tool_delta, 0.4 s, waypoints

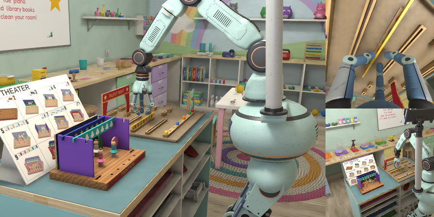R -86 404 1505, 1 100 0, -93 1 36, 25, tips 0 -21 146, 18 10 146, -18 11 147. Base. Camera 476, 1 25 97, 100 -2 0

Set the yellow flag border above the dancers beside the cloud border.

R498501512501501498499t500500501i499499501m500499500 B500500500
